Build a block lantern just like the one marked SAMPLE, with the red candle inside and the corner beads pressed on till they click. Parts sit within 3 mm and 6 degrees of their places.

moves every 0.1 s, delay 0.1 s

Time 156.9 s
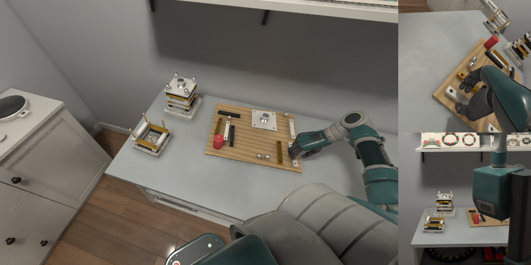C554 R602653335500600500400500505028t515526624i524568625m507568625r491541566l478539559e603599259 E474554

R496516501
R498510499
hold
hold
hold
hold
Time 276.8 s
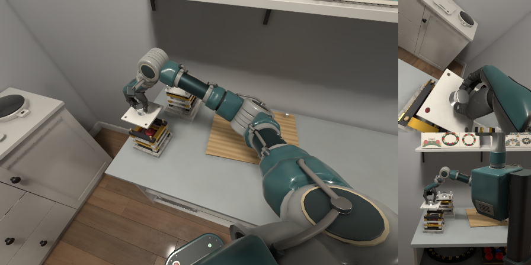C554 R442613366499600500408499539026t517525625i521567627m505565625r490540566l479539560e537590327 E474554

R507512483497500501500
R504516489498499501500
R502516495
R500513498
R499507499
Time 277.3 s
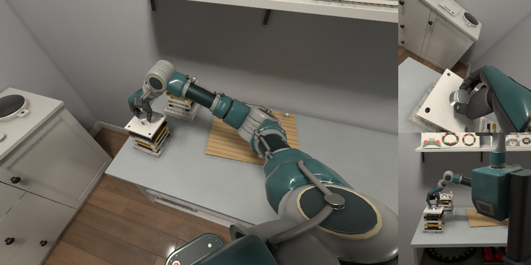C554 R445620360497600496408499538026t517525625i521567627m505565625r490540566l479539560e542595324 E474554

R499505498
R500505498
hold
hold
hold
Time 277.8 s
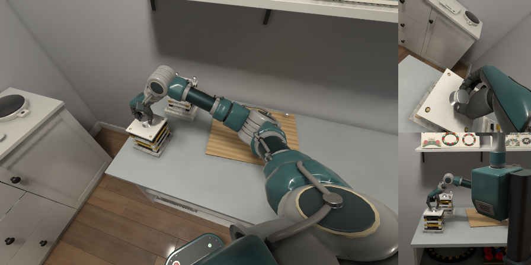C554 R445623360497600496408499538026t517525625i521567627m505565625r490540566l479539560e542596323 E474554

R500505499
R500510499
R500509498
hold
hold
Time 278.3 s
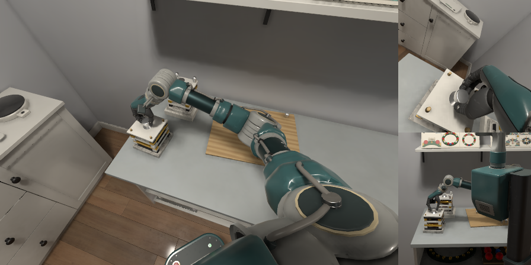C554 R445626360497600496408499538026t517525625i521567627m505565625r490540566l479539560e542597322 E474554

Rt499502500i500494499m500499500
Rt500499500i500499500m500499500
Ri500501500m500501500
R500501498t500499500i499502500m500501500
Rt500499500i499502500m500502500
Rt500497500i499502500m500502500
Rt499494499i501508498m501508499
Rt499494499i502508498m501512499
